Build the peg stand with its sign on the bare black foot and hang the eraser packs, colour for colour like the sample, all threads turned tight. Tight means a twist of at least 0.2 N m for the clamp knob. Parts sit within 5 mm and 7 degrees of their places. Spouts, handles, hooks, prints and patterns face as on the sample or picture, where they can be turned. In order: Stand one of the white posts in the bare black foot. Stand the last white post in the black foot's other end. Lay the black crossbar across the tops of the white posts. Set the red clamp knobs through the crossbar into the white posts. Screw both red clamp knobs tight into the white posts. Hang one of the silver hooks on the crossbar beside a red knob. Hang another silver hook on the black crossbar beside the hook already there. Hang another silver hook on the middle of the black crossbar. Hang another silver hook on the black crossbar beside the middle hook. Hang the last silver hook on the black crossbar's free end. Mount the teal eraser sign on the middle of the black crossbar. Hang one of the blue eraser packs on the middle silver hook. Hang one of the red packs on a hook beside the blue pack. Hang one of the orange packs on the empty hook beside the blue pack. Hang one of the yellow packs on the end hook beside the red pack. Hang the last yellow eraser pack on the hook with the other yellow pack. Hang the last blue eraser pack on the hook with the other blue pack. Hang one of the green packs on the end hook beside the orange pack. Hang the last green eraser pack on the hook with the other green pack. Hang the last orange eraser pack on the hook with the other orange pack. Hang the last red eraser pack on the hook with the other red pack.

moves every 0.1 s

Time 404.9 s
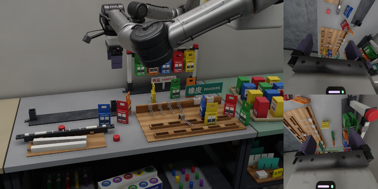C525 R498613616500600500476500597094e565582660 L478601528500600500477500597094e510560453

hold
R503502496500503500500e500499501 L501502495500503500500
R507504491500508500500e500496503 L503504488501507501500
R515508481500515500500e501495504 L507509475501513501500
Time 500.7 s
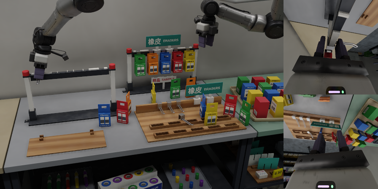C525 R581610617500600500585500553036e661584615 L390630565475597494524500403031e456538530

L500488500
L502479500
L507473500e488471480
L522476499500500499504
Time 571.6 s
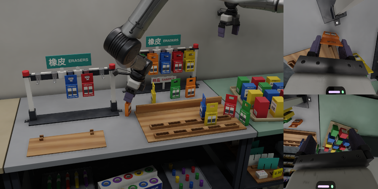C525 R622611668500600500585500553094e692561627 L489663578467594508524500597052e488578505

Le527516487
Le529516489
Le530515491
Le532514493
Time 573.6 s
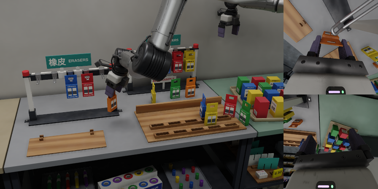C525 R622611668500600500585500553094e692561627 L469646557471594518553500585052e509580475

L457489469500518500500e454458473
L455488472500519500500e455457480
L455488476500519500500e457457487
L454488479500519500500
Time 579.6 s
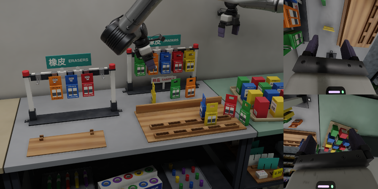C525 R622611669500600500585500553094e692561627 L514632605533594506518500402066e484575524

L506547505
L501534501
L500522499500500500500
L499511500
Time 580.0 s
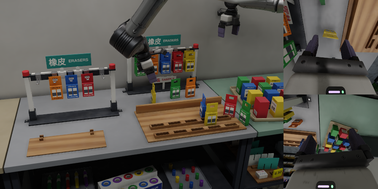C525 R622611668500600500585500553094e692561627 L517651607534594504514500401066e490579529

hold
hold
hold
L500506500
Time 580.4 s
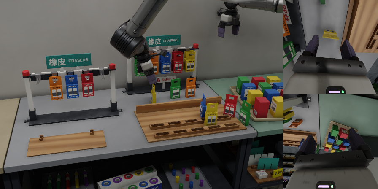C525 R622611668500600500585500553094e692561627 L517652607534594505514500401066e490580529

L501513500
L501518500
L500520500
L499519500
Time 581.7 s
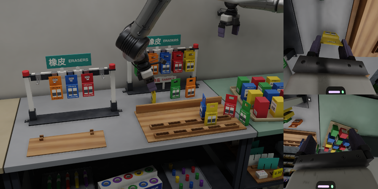C525 R622611668500600500585500553094e692561627 L517661607534594505514500401052e494582532

L496477495500496500500
L491474488500492500500
L482475474500482500500e484493457
L472478460500472500500e484490441
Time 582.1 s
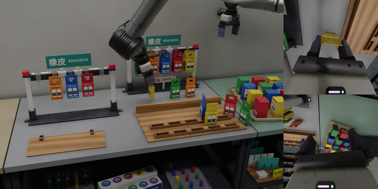C525 R622611669500600500585500553094e692561627 L513651602532594510528500404052e488579521

L466483451500466500500
L463485450500464500500
L462485449500463500500
L461485449501463500500
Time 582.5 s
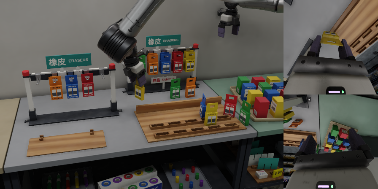C525 R622611668500600500585500553094e692561627 L498644581523594524572500430052e483571493

L460485450501462500500
L459485452500461500500e501472448
L458485455500461499500e506475455
L458486461500462499500
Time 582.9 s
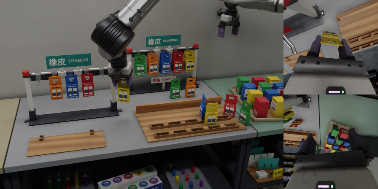C525 R622611668500600500585500553094e692561627 L481637560507594534598500480052e483559471

L456486477500465500500
L458488494500469501500
L471493508500480500500
L487497513500492500500
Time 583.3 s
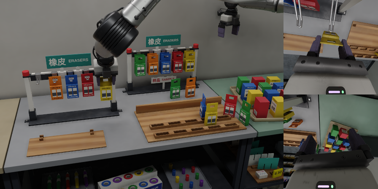C525 R622611668500600500585500553094e692561627 L464632555493594534597500522052e485557466

L496499511
hold
L500501501500500500500
hold
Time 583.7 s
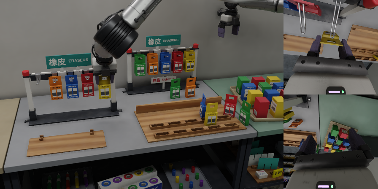C525 R622611668500600500585500553094e692561627 L463632558492594534597500524052e485559468

hold
L499501504499500500500
L498502509
L497503513
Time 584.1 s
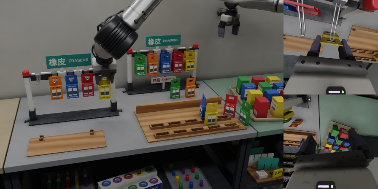C525 R622611668500600500585500553094e692561627 L463633560492594533597500524052e485561470

L496504514
L496503516
L496502518
L495500519
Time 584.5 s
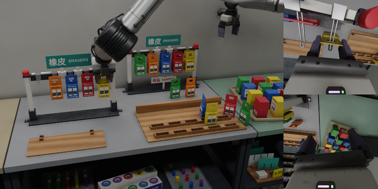C525 R622611668500600500585500553094e692561627 L461634567492594533597500524052e484565476

L495501519
L496502516
L498503512
L499502506
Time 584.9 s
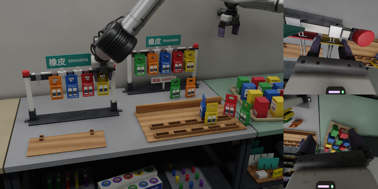C525 R622611668500600500585500553094e692561627 L459635573492594533597500524052e484568483

hold
hold
L500501499499500500510
L500501500499500500505
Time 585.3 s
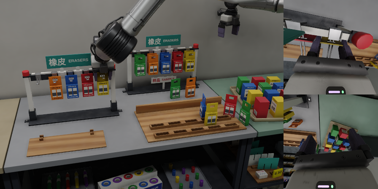C525 R622611668500600500585500553094e692561627 L459635574492594532597500524052e484568483

hold
hold
L500498500
L500491498
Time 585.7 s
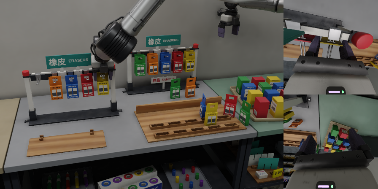C525 R622611668500600500585500553094e692561627 L459635574492594532597500524057e484568484

L501484497
L504477495
L509474494500500500509
L527482491
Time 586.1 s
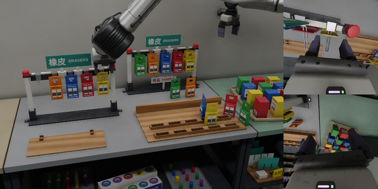C525 R622611668500600500585500553094e692561627 L462625572491594532597501524057e482564479

L546493489
L561505488500501499500
L564510488e533517483
L565512488
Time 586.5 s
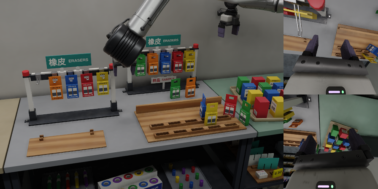C525 R622611668500600500585500553094e692561627 L487627566492594532597500523066e491567472

L566512488501500500500
L565512488
L565512488
L565512488500501500500
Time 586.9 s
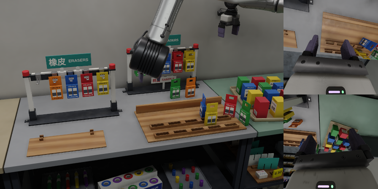C525 R622611668500600500585500553094e692561627 L515632561492594533597500523066e509574466

L565512488
L565512487
L565511487
L565511488
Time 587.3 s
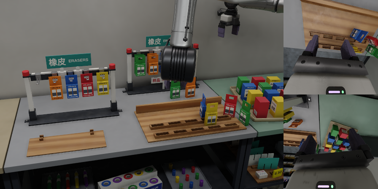C525 R622611668500600500585500553094e692561627 L543637556492594533597500522066e530578462

L565512488500501500500
L565512488
L564513488
L557515489
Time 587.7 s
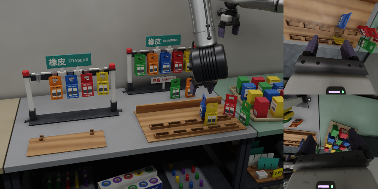C525 R622611668500600500585500553094e692561627 L570642551492594533598501522066e552576460

L547518491
L529519494e515500504
L513517497e503503505
L503510499e499502503
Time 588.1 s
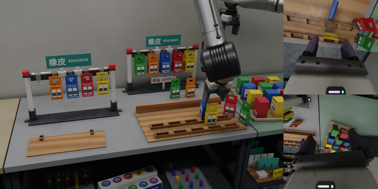C525 R622611668500600500585500553094e692561627 L581650549492594533598501522066e560576461

L501504500500501499500e500501501
Le499500500
L499500500500500500500
hold
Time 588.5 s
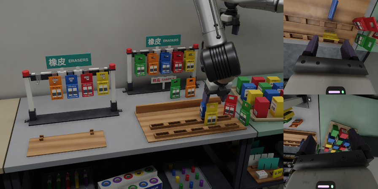C525 R622611668500600500585500553094e692561627 L581650549493594533598500521066e560576461

hold
L500506500500499500500
L500513499500498500500
L500518499
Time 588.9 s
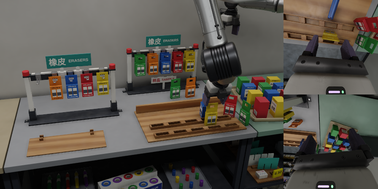C525 R622611668500600500585500553094e692561627 L581653549492594533597500523066e561576462

L500520500500499500500
L500519500
L501515500
L500508500
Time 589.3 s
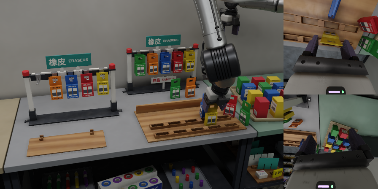C525 R622611668500600500585500553094e692561627 L581661549492594533597500523066e562578465

hold
hold
L500500499500500500483
hold
hold
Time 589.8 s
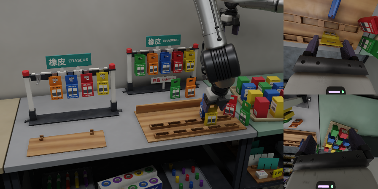C525 R622611668500600500585500553094e692561627 L581661549492594533597500523060e562578465

hold
hold
hold
L500499500500500500495
L500492500
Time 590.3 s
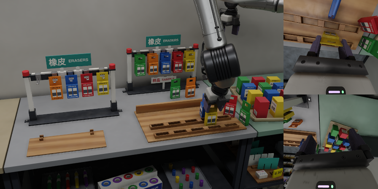C525 R622611668500600500585500553094e692561627 L581660549492594533597500523052e562578465

L499484500
L494478501
L485475501
L469477501e474498490
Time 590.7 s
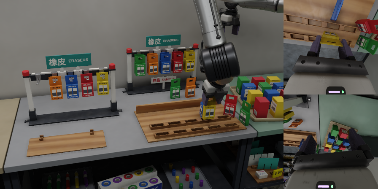C525 R622611669500600500585500553094e692561627 L577651549492594533597500523052e560576462

L455482501
L446488502
L446491502
L446492502
